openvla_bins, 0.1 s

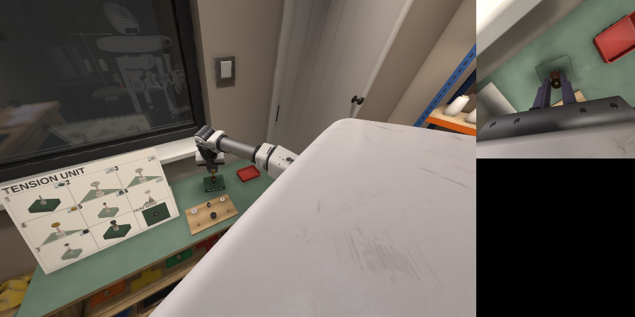R -116 51 731, -3 55 83, 99 -7 8, 20. Base. Camera 610, 0 -78 -62

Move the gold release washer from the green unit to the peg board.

136 140 119 126 131 130 37 128 128 128
